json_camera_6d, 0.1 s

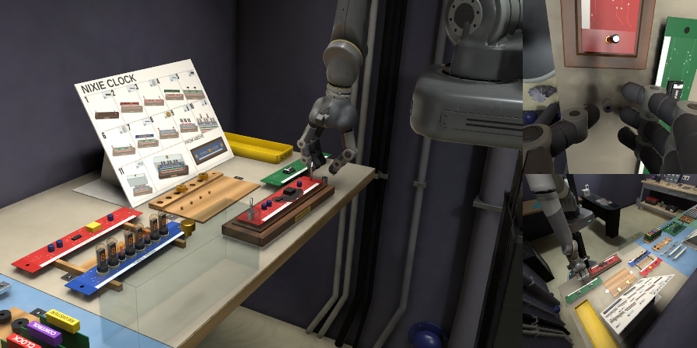R 161 -27 1405, -12 90 41, -84 -31 44, 22, tips 0 -24 175, 30 22 178, 0 22 178, -30 22 178. Base. Camera 541, 3 -93 -36
{"arm": {"position": [0.161, -0.027, 1.405], "rotation": [-0.530, 0.294, -0.795, -0.839, -0.314, 0.444], "gripper": 0.022, "thumb": [0.000, -0.024, 0.175], "index": [0.030, 0.022, 0.178], "middle": [0.000, 0.022, 0.178], "ring": [-0.030, 0.022, 0.178]}, "base": [0.000, 0.000, 0.000]}

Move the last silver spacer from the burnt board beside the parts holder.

{"arm": {"position": [0.138, -0.038, 1.360], "rotation": [-0.529, 0.293, -0.797, -0.841, -0.311, 0.443], "gripper": 0.023, "thumb": [0.000, -0.024, 0.176], "index": [0.030, 0.021, 0.178], "middle": [0.000, 0.022, 0.178], "ring": [-0.030, 0.021, 0.178]}, "base": [0.000, 0.000, 0.000]}
